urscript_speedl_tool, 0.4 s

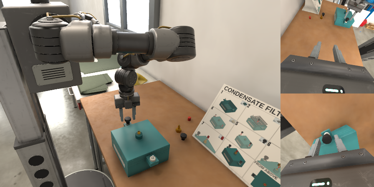R -61 515 695, 1 100 -2, 97 0 23, 46. L -63 419 1127, 33 53 -78, -92 -1 -40, 40. Base. Camera 1454, 0 48 88, 100 0 0

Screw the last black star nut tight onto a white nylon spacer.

speedl(in_tool([-0.039, 0.126, -0.024, 0.00, 0.02, -0.33]), a=5) # right
rq_move(148) # right
speedl(in_tool([0.000, 0.000, 0.000, 0.00, 0.00, 0.00]), a=5) # left
rq_move(162) # left
set_base([0.000, 0.000, 0.000])
